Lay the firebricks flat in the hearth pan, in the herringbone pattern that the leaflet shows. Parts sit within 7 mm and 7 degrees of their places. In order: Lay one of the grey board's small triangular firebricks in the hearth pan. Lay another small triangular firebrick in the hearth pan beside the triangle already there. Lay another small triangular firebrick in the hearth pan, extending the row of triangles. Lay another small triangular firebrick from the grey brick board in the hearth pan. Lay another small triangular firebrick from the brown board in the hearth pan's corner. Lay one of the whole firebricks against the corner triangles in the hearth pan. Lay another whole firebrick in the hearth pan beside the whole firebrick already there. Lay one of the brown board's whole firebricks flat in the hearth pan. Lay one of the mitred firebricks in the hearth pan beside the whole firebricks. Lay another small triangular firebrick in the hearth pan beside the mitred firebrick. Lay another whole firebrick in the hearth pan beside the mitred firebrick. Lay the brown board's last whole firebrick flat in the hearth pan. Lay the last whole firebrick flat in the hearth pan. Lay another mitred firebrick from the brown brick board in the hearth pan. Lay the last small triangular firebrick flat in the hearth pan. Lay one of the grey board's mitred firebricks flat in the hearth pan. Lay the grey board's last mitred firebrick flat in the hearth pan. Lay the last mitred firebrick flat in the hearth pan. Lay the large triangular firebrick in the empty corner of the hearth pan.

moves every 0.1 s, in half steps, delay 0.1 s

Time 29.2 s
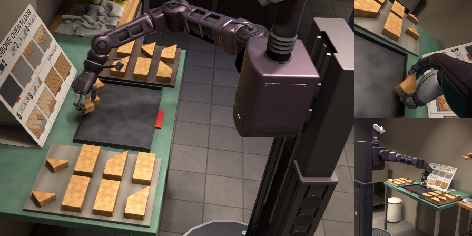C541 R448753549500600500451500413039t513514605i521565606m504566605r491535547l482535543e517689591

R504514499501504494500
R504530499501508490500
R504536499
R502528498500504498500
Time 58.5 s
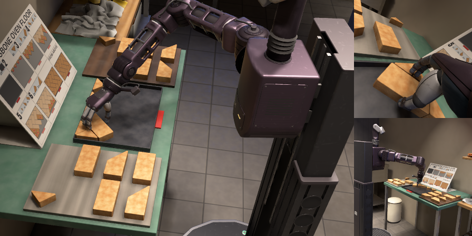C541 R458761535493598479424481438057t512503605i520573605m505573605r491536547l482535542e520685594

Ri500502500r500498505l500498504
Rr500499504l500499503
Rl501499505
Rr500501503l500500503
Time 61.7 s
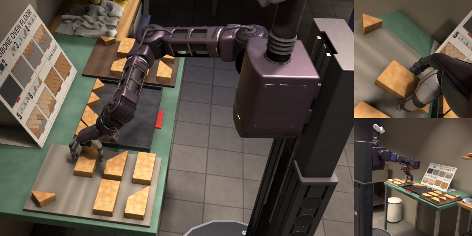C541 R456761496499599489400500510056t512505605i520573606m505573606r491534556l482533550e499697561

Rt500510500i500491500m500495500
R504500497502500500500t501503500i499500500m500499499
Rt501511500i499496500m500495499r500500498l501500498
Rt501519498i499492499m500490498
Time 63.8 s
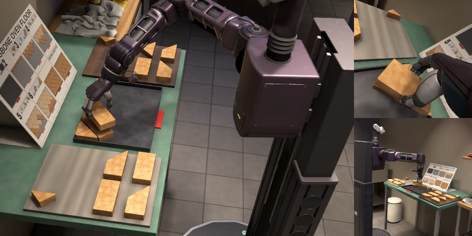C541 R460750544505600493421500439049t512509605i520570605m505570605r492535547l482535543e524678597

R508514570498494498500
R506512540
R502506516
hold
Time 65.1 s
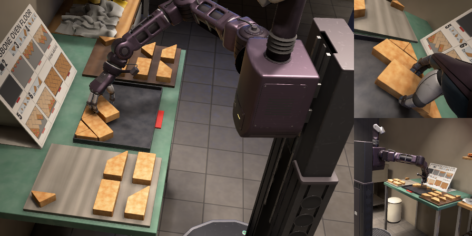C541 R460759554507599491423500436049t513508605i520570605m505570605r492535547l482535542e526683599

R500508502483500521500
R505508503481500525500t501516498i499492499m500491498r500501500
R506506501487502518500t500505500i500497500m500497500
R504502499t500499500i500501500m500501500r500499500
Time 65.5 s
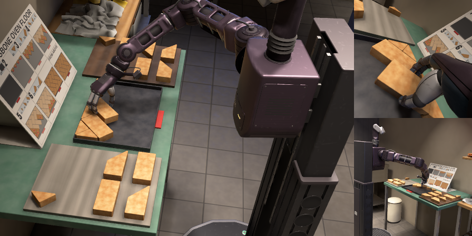C541 R460761555494598481424483437050t513508605i520570605m505570605r492536547l482535542e532689601

R500498498498500502500t500498500i500504500m500504500r500499500
Rt500496500i500506500m500506500
hold
Ri500502500r500500501l500500501
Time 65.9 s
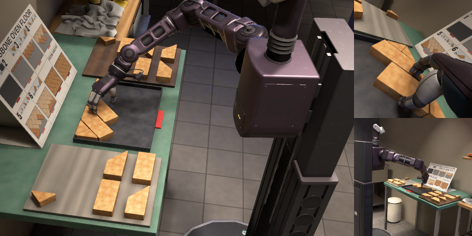C541 R460761555492598479425481437058t513504605i520575605m505575605r492535547l482535542e532689602

Rr500501504l500499503
Rr500500504l501498505
Rr500499503l500499503
Rr500498503l501498503
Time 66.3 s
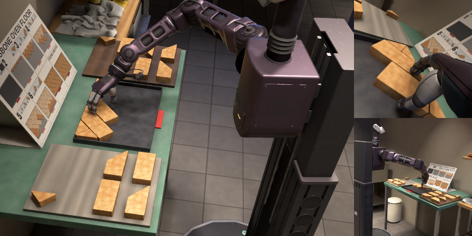C541 R460761555492598479425481437061t513502605i520576605m505576605r492535551l482534547e532689602

R502498498r500498503l501499502
Rl501499502
Rr500500502
R502490498502500500500l500500501
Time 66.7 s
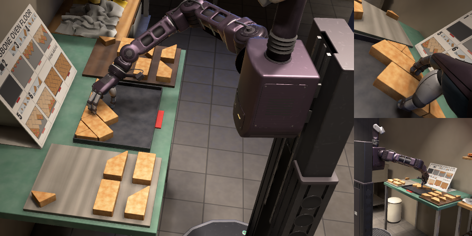C541 R460761555492598479425481437061t513502605i520576605m505576605r492533554l483532549e532689602

R502476498
R505456503508504497500r500501501
R510444515517508491500l500500501
R522448539525518488500t500497500i500503500m500503500
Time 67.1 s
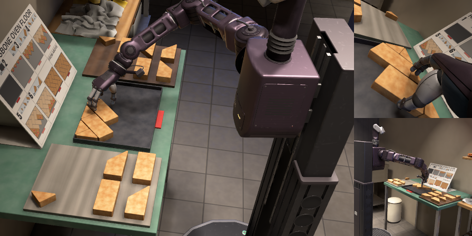C541 R461755556494599484423485438061t513502605i520576605m505576605r492534555l482532550e533684603

R537468571529528488500
R549486600523538489500
R558496619515544492500
R561498628505546495500
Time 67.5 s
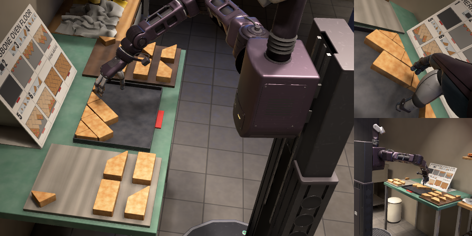C541 R469750573499600499411499455067t513499605i520579605m506579605r492534556l482532550e545679608

R564498630502546498500
R564498630502546500500
R564500630502548500500e592510507
R561500626502546500500e583516502
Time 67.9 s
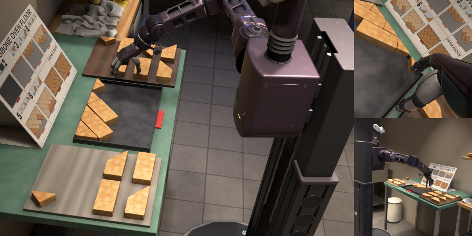C541 R480750598500600500401500484067t513499605i520579605m506579605r492534556l482532550e563680612

R558500619500542500500e569514500
R547500598500536500500e550508499
R535500572500526498500e532504497
R518498540502514500500
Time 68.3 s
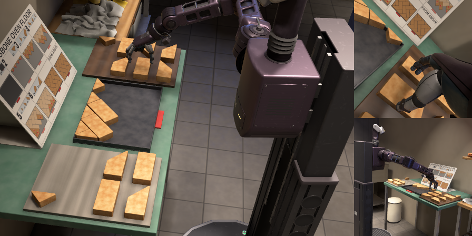C541 R489750618500600500400500507067t513499605i520579605m506579605r492534556l482532550e574682612

R506498515502506500500
R502500502
hold
hold
hold
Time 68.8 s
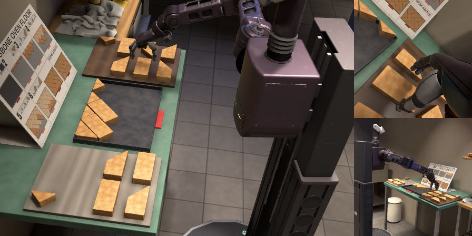C541 R490750620500600500400500510067t513499605i520579605m506579605r492534556l482532550e575682612

hold
R497500496
hold
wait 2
R500526498
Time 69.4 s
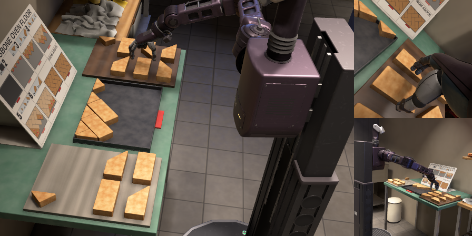C541 R490750620500600500400500510067t513499605i520579605m506579605r492534556l482532550e575682612

R500552498498500500500
R500558498
R500542498t500505500i500494500m500494500
R499522496t500511500i500488500m500488500
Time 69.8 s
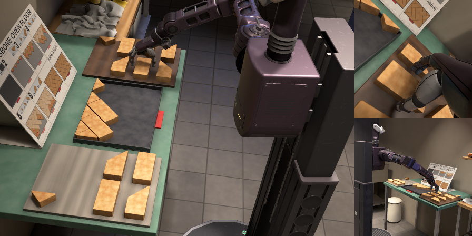C541 R490759620500600499400500510065t513500605i520577605m506578605r492534556l482532550e570682612

Ri500489500m500488500
Rt500510500i500499500m500499500
Rt500503500i499499500m500499499
Rt501511500i499495500m500495499r500500498l500500498
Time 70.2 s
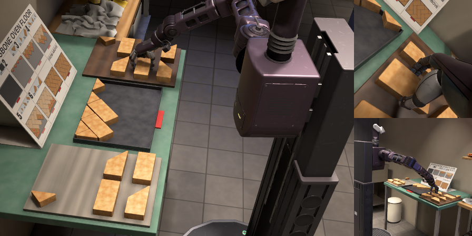C541 R490761620500600499400500510052t513507605i520572605m506572605r492534556l482532550e570682612

Rt501518498i499489499m499489498
Rt501519498r500500497l501500498
R500496498t501521497i499488499m500488498l501500498
R500484498r499500498
R500468498r499500498l500500498
R497448494r500500498l500500498
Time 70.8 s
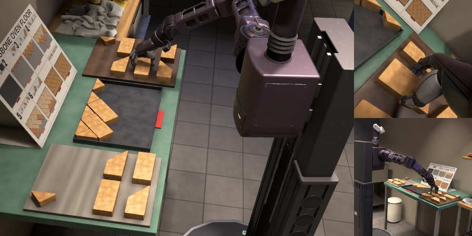C541 R490759620500600499400500510049t513508605i520570605m506570605r492534552l483533547e571682612

R496438488
R483450470r500500498l500501498
R472472450500498500500
R455490426500488500500
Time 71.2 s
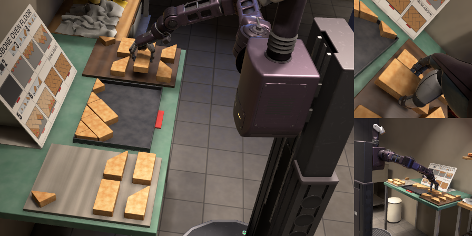C541 R487750616500600500400500510049t513508605i520569605m506570605r492534549l482533544e573681612

R444496407500478500500r500501498l500501499
R438498396500460500500
R438498394500446500500
R438496396500436500500
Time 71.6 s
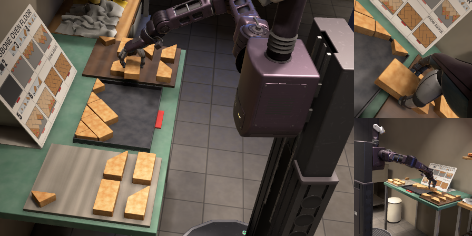C541 R478750600500600500400500492049t513508605i520569605m506570605r492535548l482534543e560680611

R438496396500432500500
R441500400500434500500i500489499m499489498r500501499l500501499
R446506409500440502500
R461512429500454502500
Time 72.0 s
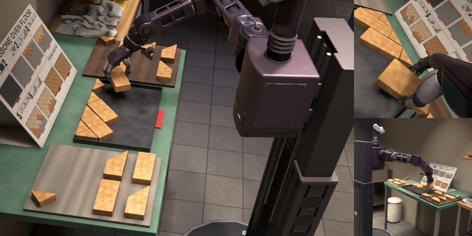C541 R467750582501600500412501452049t513508605i520569605m505570605r492535547l482535543e543679608

R475514453500468502500
R488508475500484500500
hold
hold
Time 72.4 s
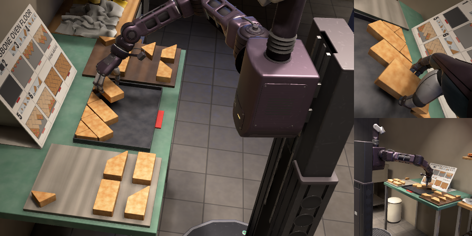C541 R462753574500600500423500436049t513508605i520569605m505570605r492535547l482535542e536680605

hold
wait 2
R504496499
hold
R504496499
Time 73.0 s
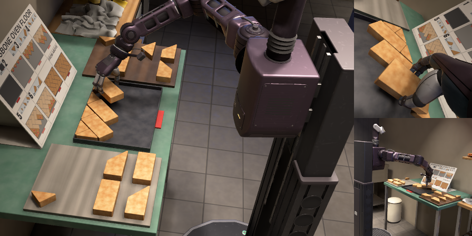C541 R463753574500600500423500436049t513508605i520569605m505570605r492535547l482535542e537680605

hold
hold
R500514498
R499530496500502500500
R499534496
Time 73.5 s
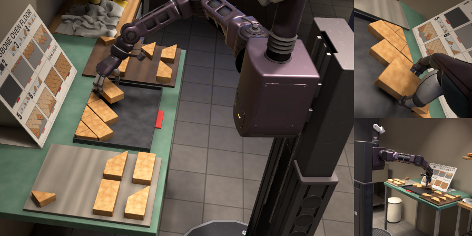C541 R463756574500600500423500437049t513508605i520569605m505570605r492535547l482535542e536681604

R499522496498502500500
R500512498495500507500
R500510500490500514500
R503508504483500523500
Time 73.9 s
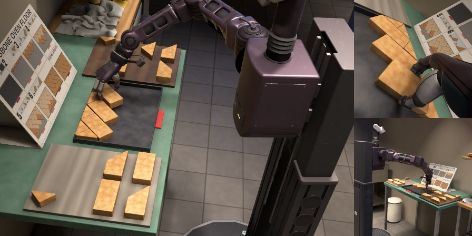C541 R462760573497600496422496437049t513508605i520569605m505570605r492535547l482535542e536684604

R507510505481500525500t501516498i499492499m500492498
R507506505487500518500t500506500i500497500m500497500
Rt500499500i500501500m500501500
Rt500497500i500503500m500503500
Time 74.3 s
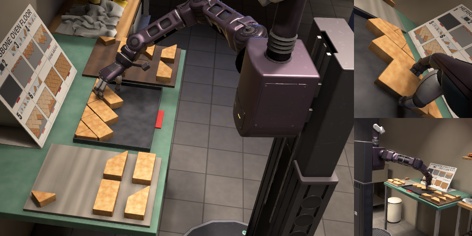C541 R462761574486598487424481438052t512506605i520570606m505570606r492535547l482535542e540688606

Rt500496500i500505500m500505500
Rt500497500i500505500m500505500
Rt500499500i500504500m500504500r500498502l500499501
Rr500499505l500498505
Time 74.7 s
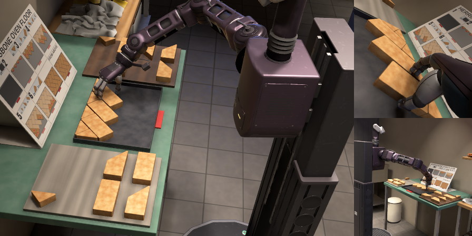C541 R462761574486598487424481438060t512503605i520575606m505575606r492535547l482535543e540688606

Rr500499504l500499503
Rr500500503l501499505
Rr500501503
Rt500499500r500500503l501499503
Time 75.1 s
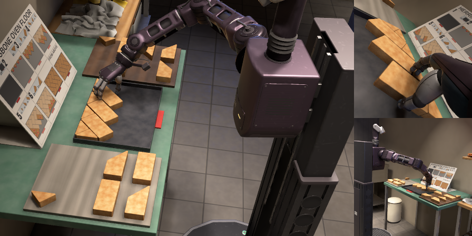C541 R462761574486598487424481438061t512503605i520576606m505576606r492534552l482533548e540688606

hold
Rr500500502l500500501
R502490498r500500502
R502474498502500500500
R506456501505502495500
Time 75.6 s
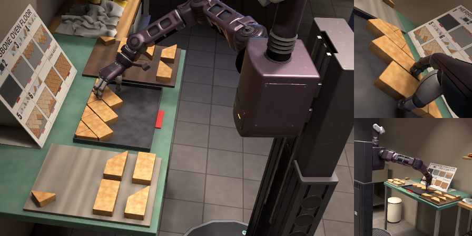C541 R462760574486598487424481438061t512502605i520576606m505576606r492534555l482533550e541687606

R515442508510506488500
R534448525516516484500t500497500i500503500m500503500
R559466546519528481500
R582486563518538483500
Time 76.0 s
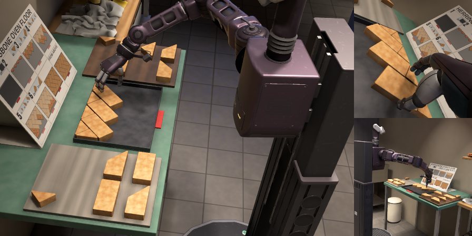C541 R468751579494600497418493444066t512500605i520578606m505578606r492534556l482533550e547680609

R596496575513544490500
R601500580508546497500e619498513
R603500582506546499500e624504504
R603500582506546499500e623508496
